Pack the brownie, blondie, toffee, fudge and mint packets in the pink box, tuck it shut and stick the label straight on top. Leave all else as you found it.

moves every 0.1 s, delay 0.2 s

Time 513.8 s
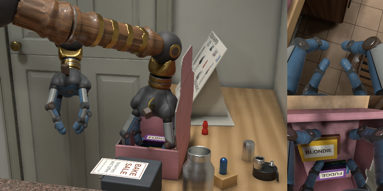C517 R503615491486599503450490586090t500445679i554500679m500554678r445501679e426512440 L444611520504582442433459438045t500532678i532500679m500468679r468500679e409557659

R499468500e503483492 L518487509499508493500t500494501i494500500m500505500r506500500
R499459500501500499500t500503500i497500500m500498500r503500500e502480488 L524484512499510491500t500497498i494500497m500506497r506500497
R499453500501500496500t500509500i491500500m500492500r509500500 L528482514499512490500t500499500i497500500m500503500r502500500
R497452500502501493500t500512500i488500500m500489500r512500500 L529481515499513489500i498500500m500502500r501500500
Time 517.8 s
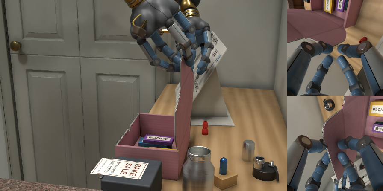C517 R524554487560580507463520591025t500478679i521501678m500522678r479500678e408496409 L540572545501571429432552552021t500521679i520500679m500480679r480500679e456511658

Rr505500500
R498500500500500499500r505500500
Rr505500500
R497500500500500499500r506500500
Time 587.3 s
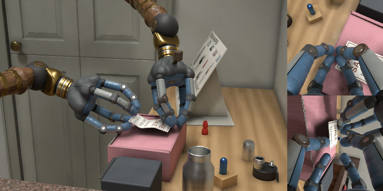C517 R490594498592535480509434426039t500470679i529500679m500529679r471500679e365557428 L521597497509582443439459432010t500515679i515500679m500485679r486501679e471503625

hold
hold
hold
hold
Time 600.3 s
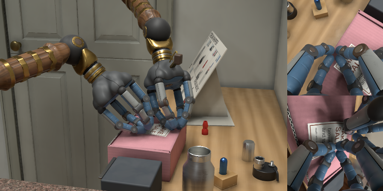C517 R500600496568570481529450418007t500488677i514500679m500515679r487501678e379555435 L521600498517581444449458425011t500515679i515500679m500484679r485500679e470504627

L499499503501500500500m497487506
Rt500490505r495497502 L499499504r493498503
L499500505m498489505r494499503e501496500
Rt500490505r494497503 L498500507m498490504
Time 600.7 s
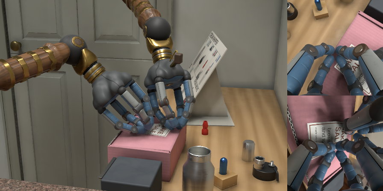C517 R500600496568570481529450418008t500488677i514500679m500515679r487500678e379556435 L522599498517581444449459424012t500515679i515500679m499483680r484499679e470503627

Rt500489505 L498501507m498491504
L498501506m498493503r495497503
Rt500489506r494498503 Lm498494503r495496503
Rt500489506r493498503 Lr495495502
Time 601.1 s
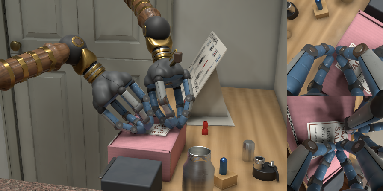C517 R500600496568570481529450418008t500487678i514500679m500515679r487500678e379556435 L521599499517581444449459425014t500515679i515500679m499481681r484502679e471502628

L499502504m499496502
Rt500488506 Lr495494501
Rr493498503 L499501505m499497501
Rt500487506 L499501506m498497501r495493502
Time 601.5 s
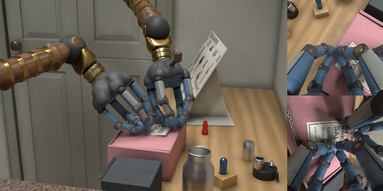C517 R499600496568570481529450418008t500487678i514500679m500515679r486500679e379555435 L521599500517581444449459424013t500515679i515500679m500482681r484503679e470502628

L500501506m498498500r495492502
L500501506m498499500r496492502
Rt500487505 L500501507
Rr494499503 L500500507m499500500r497492501
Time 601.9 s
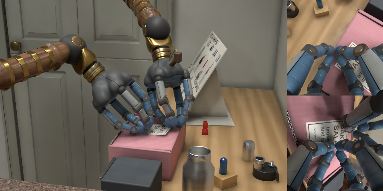C517 R499600496568570481529450418009t500486679i514500679m500515679r485499679e379555435 L521599500517581444449458424013t500515679i515500679m500482680r484502679e470502629

L500500506r498492501
Lm500501500r499492500
hold
Lr499492500
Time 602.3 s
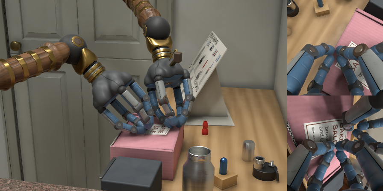C517 R500600496569570481529450418010t500485679i514500679m500515679r485499679e379555435 L521599502517581444449458424012t500515679i515500679m499483680r483501680e470503630

L500499504m500501500r500491500
R500504499 L500499503
R500501499r494500502 L500499502m501501499r500491500
R500498499 L500499501
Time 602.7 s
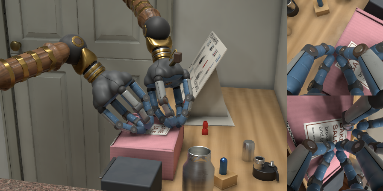C517 R500600496569570481529450418010t500485679i514500679m500515679r485499679e379555435 L521599502517581444449458424011t500515679i515500679m499484680r484501680e470503630

R500494500t500490504r496500501 Lr501493499
R499491501t500493503r502500499e506495498 L500499501
R499489501t500498501r505501498 Lr500497499
R499491500t500506498 Lr500498500
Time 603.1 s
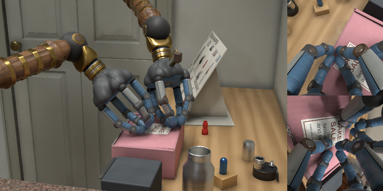C517 R500598496568571481529450418019t500476683i514500679m500515679r480499681e380555435 L521599502517582445449459424010t500515679i515500679m500485679r485495679e470503630

Rt500509496 Lr500499500
Rt500509496r502500499
Lr501500500
Lr501501500
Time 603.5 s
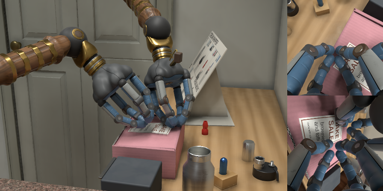C517 R500595496568571481529450418014t500482680i514500679m500515679r484500679e381554434 L521599502517582445449459424010t500515679i515500679m500485679r485495679e470502630

R499499495500499500500 Lr501502500
R499500487500498501500 Lr501503500
R499500480501497502500 Lr501503499
R498500477501496502500e493490480 Lr501503499
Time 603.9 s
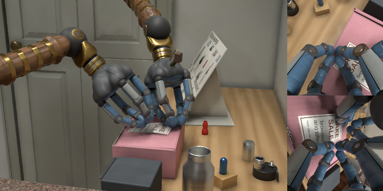C517 R500595495568571481530450419010t500485679i514500679m500515679r485500679e380554433 L522599502517582445449459424010t500515679i515500679m500485679r485496679e470502630

R498503479501497502500e494490483 Lr500502500
R499507485500498501500e494495490
R499510492e496499496
R498510498500499500500
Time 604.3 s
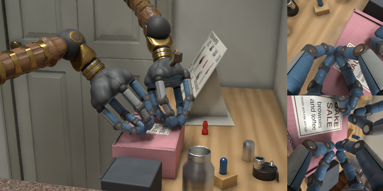C517 R500596486567573485534452420010t500485679i514500679m500515679r485500679e376551426 L521599502517582445449459424010t500515679i515500679m500485679r486499678e470502630

R499509500
R499508500
R499506500
R499505499t500496502
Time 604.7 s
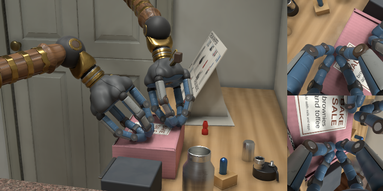C517 R500600484567573486536452420008t500488677i514500679m500515679r486501678e374551425 L521599502517582445449459424010t500515679i515500679m500485679r485500679e470502630

Rt500495503r498498502
Rt500494503r497497502 L500500502
Rt500493504 L500499504
Rt500492504r496497502 L499499505
Rr495496502 L499499505
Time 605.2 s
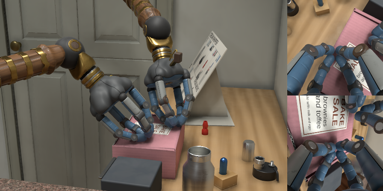C517 R499601484567573486536452420006t500489677i514500679m501515679r488502678e374551425 L522599502517582445449459424010t500515679i515500679m500485679r485500679e470502630

Rt500491505r495496503 L500500504
L500500503
Rt500490505r494496503 L499499503
Rt500489505r494496503
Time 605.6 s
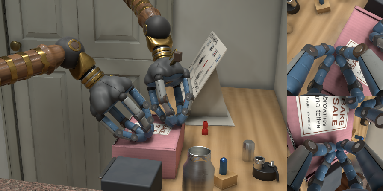C517 R499601484567573486536452420007t500489677i514500679m501515679r487501678e374551425 L522599504517582445449459424010t500515679i515500679m500485679r485500679e470503631

hold
Rt500488506r493495503
hold
Rt500488506r492496503
R498501499t500487506r492496504 L494497497500502500500e502496497
R496493498t500486506i501500500r491496504 L488494493501506500500
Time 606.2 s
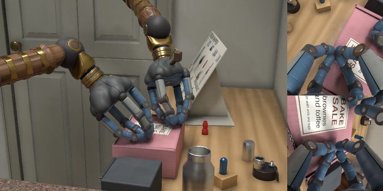C517 R499600484567572486536451420008t500488678i514500679m501515679r487500678e373551425 L522599505517582445449459424010t500515679i515500679m500485679r485500679e469503632

R492485496t500481505i507500500m499506500r486497503 L484494491501506500500
R489479492500499500500t500476503i512500500m500512500r484500500e496491488 L482496492
R485477485500496498500t500486498i517500500m500517500r487503498e486487479 L485500496
R480478478500494496500t500492496i519500500m500519501r487504498e473485472 L491503499
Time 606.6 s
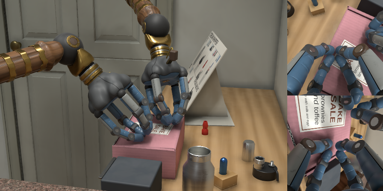C517 R498597483567573486536452420021t500475683i515500679m500516679r479496682e372551424 L518598502513582444445460427010t500515679i515500679m500485679r485500679e470501631

R475481471500491495500t500498496i516500500m500516501r490503499e461481466 L495508500
R472483466500489494500r493501499e453474462 L498513500
R471484464500489494500t500500499m500505500e450469462 L499512500
R471484464500489494500e449464465
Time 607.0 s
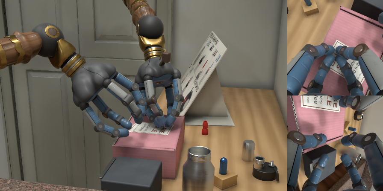C517 R490588474572569492540449424055t500460680i535500679m500535679r464500679e360544412 L514599501513582444445460427010t500515679i515500679m500485679r485500679e470502631

R473486467500489494500e453462470 L499500500m497495503r495497502
R476487470500490495500 L499491500m497494504r494496503
R481489476500492496500 L495488501m497494503r494497503
R486491484500494497500 L490489504m499498501r498499501
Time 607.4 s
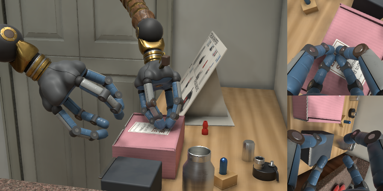C517 R478581459579562504547445431060t500460679i540500679m500540679r460500679e337530397 L513601501513582444444460427007t500515679i516501679m502488677r488502677e470503631

R491494493 L486496506m500501500r501501500e499497507
R496497498 L485503506m501502499e499500504
L490510504
L496515502
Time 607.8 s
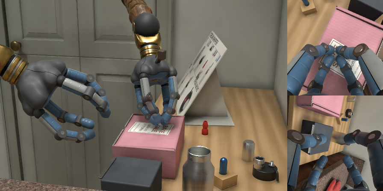C517 R471577451581558511550442435060t500460679i540500679m500540679r460500679e326519391 L510597502513582444445460427011t500515679i516500679m499484680r484499679e470501634

L498512501
hold
L499499501m497495503r495497503
L499491501m496494503r494497503
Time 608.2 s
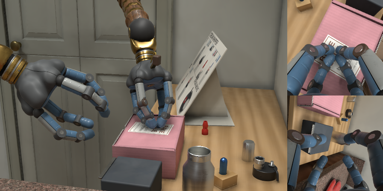C517 R471577451581558511550443435060t500460679i540500679m500540679r460500679e326519391 L508601503513582444444460427006t500515679i516500679m502489677r489502677e469503634

R500499501 L495487502m496494503r494497503e502491503
L489488504m499498501r498499501e501492505
L485496505m501501500r500501500e498499507
L485503506r501501499e497505505
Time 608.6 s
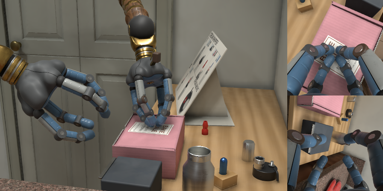C517 R472578451580558511550443435060t500460679i540500679m500540679r460500679e326519391 L507598503513582444445460427011t500515679i516500679m499484679r484499679e469501635

L489510504e497508501
L496515502r501500499
L499513501
hold
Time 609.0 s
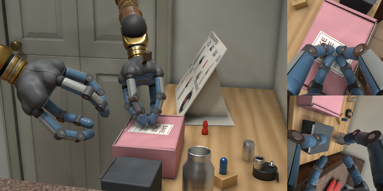C517 R471577451581558511550443435060t500460679i540500679m500540679r460500679e326519391 L501599505513582444445460427010t500515679i516500679m500485679r485500679e468503638

L499499501m498495503r496497503
L499490500m497493503
L495486502r495497503e502492503
L490488504m499498501r498499501e501493505
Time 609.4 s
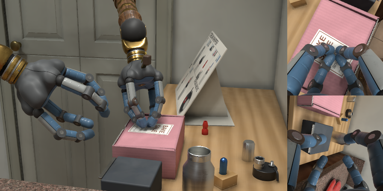C517 R471577451581558511550443435060t500460679i540500679m500540679r460500679e326519391 L501601505513582444445459427006t500515679i516501679m502489677r488502677e467504638

L486495505m500501500r500501500e498499507
L485503505e497504505
L490511504r501501499
L496516502
